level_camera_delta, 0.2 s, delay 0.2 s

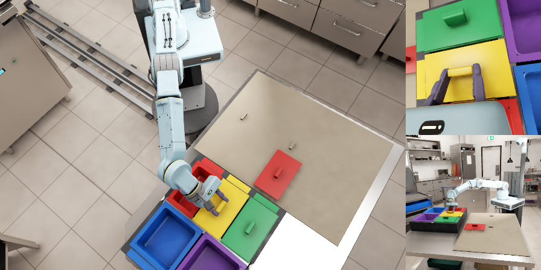R -12 973 216, 61 65 -46, -60 0 -80, 43. Camera 1081, -5 89 45, 100 6 0

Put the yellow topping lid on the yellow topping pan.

R500500500500500500511
